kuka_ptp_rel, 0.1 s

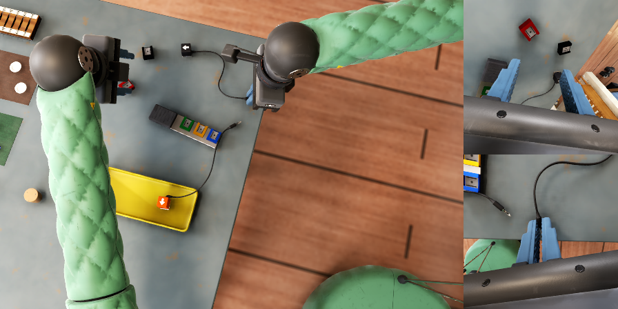R joints 46 35 -68 107 -130 79 -163, 710 -50 870, 18 19 -97, 73 -68 0, 6. L joints 41 24 -37 84 -122 86 73, 889 117 931, 11 -42 -90, 62 -68 39, 54. Torso joints 829. Camera 462 222 1762, 20 -17 -96, -66 -75 0

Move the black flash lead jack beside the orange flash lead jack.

R: PTP_REL {A1 0.16, A2 0.39, A3 0.04, A4 -0.45, A5 1.30, A6 -1.05, A7 -2.61}
R: GRIP(5.8)
